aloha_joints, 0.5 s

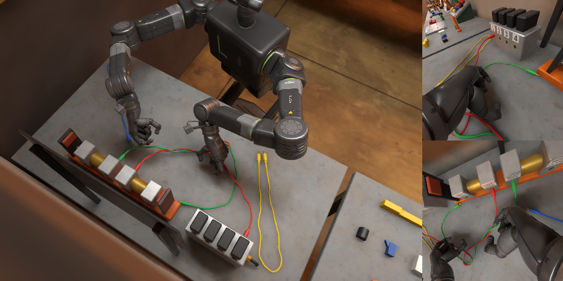R joints 96 19 -72 78 -83 78 -87, 537 61 974, -45 72 -54, 70 -9 -71, 15, tips 18 26 106, 17 68 108, 6 43 74, -10 40 66, -21 39 60. L joints 121 39 -117 125 -109 105 1, 463 243 895, 43 0 -90, 1 -100 0, 36, tips 15 -12 112, 15 -83 114, 6 -44 74, -10 -40 66, -21 -39 60. Torso joints 198. Base. Camera 748 528 1943, -32 -30 -90, -72 69 2
[2.112, 0.684, -2.039, 2.187, -1.895, 1.839, 0.014, 0.38, 0.015, -0.012, 0.112, 0.015, -0.083, 0.114, 0.006, -0.044, 0.074, -0.010, -0.040, 0.066, -0.021, -0.039, 0.060, 1.672, 0.340, -1.256, 1.361, -1.445, 1.357, -1.525, 0.15, 0.018, 0.026, 0.106, 0.017, 0.068, 0.108, 0.006, 0.043, 0.074, -0.010, 0.040, 0.066, -0.021, 0.039, 0.060, 0.198, 0.000, 0.000, 0.000]

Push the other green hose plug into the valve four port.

[2.124, 0.738, -2.070, 2.118, -2.012, 1.705, -0.278, 0.18, 0.017, -0.025, 0.106, 0.017, -0.069, 0.107, 0.006, -0.044, 0.073, -0.010, -0.040, 0.066, -0.021, -0.039, 0.059, 1.672, 0.340, -1.256, 1.362, -1.445, 1.357, -1.524, 0.15, 0.018, 0.026, 0.106, 0.017, 0.068, 0.108, 0.006, 0.044, 0.074, -0.010, 0.040, 0.066, -0.021, 0.039, 0.060, 0.198, 0.000, 0.000, 0.000]
